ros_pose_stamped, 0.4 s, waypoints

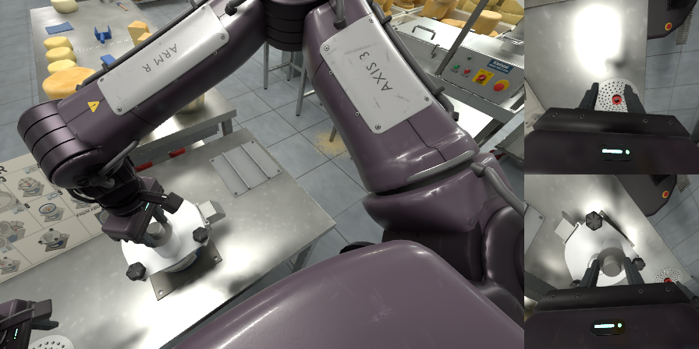R 409 38 256, 0 0 -100, -76 65 0, 45. L 366 314 141, 0 0 -100, -98 21 0, 47. Base. Camera 118 -39 709, 51 -34 -79, -55 -84 0
right_pose: {position: {x: 0.4089, y: 0.0380, z: 0.2564}, orientation: {x: -0.420, y: 0.907, z: -0.001, w: 0.001}}
right_gripper: {position: 0.0447}
left_pose: {position: {x: 0.3659, y: 0.3138, z: 0.1411}, orientation: {x: -0.627, y: 0.779, z: -0.003, w: 0.000}}
left_gripper: {position: 0.0465}
base: {forward: 0.0000, left: 0.0000, turn_left: 0.000}

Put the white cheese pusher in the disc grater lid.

right_pose: {position: {x: 0.4087, y: 0.0374, z: 0.2638}, orientation: {x: -0.420, y: 0.907, z: -0.002, w: 0.002}}
right_gripper: {position: 0.0458}
left_pose: {position: {x: 0.3661, y: 0.3139, z: 0.1412}, orientation: {x: -0.627, y: 0.779, z: -0.002, w: 0.001}}
base: {forward: 0.0002, left: 0.0000, turn_left: 0.000}
